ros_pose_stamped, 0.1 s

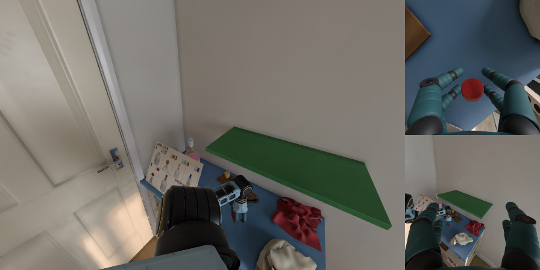R 373 -101 665, 30 95 -10, 95 -28 16, 112, tips 19 -66 131, 19 66 131, -19 66 131, -19 -66 131. L 325 467 69, 4 1 -100, -21 -98 -1, 31, tips 19 23 131, 19 -23 131, -19 -27 131, -19 27 132. Base. Head 79 28. Camera 69 91 762, 16 87 -47, 98 -19 0
right_pose: {position: {x: 0.3730, y: -0.1011, z: 0.6648}, orientation: {x: -0.563, y: -0.485, z: -0.569, w: 0.353}}
right_gripper: {position: 0.1117}
right_thumb: {thumb_x: 0.0186, thumb_y: -0.0658, thumb_z: 0.1312}
right_index: {index_x: 0.0186, index_y: 0.0657, index_z: 0.1312}
right_middle: {middle_x: -0.0186, middle_y: 0.0657, middle_z: 0.1312}
right_ring: {ring_x: -0.0186, ring_y: -0.0657, ring_z: 0.1312}
left_pose: {position: {x: 0.3246, y: 0.4670, z: 0.0691}, orientation: {x: -0.994, y: 0.105, z: -0.018, w: 0.005}}
left_gripper: {position: 0.0305}
left_thumb: {thumb_x: 0.0186, thumb_y: 0.0235, thumb_z: 0.1313}
left_index: {index_x: 0.0186, index_y: -0.0233, index_z: 0.1312}
left_middle: {middle_x: -0.0186, middle_y: -0.0268, middle_z: 0.1315}
left_ring: {ring_x: -0.0186, ring_y: 0.0270, ring_z: 0.1315}
base: {forward: 0.0000, left: 0.0000, turn_left: 0.000}
head: {pan: 1.382, tilt: 0.492}

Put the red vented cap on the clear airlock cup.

right_pose: {position: {x: 0.3732, y: -0.1015, z: 0.6647}, orientation: {x: -0.563, y: -0.485, z: -0.569, w: 0.352}}
left_pose: {position: {x: 0.2963, y: 0.4803, z: 0.0948}, orientation: {x: -0.990, y: 0.064, z: -0.122, w: 0.001}}
left_gripper: {position: 0.0307}
left_thumb: {thumb_x: 0.0186, thumb_y: 0.0239, thumb_z: 0.1310}
left_index: {index_x: 0.0186, index_y: -0.0237, index_z: 0.1313}
left_middle: {middle_x: -0.0186, middle_y: -0.0068, middle_z: 0.1255}
left_ring: {ring_x: -0.0186, ring_y: 0.0070, ring_z: 0.1255}
base: {forward: 0.0001, left: -0.0001, turn_left: 0.000}
